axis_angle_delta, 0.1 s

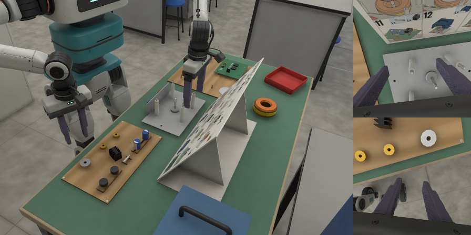R 365 -341 35, 0 0 -100, -25 -97 0, 45. L 544 58 61, 0 1 -100, 17 -99 -1, 104. Base. Camera 988 -679 686, -43 62 -65, 79 61 5

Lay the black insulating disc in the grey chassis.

right position: 0.0 0.0 0.0
left position: -0.3 0.3 3.0; rotation: -0.60 -0.36 0.71 0.1
base: 0.0 0.0 0.0
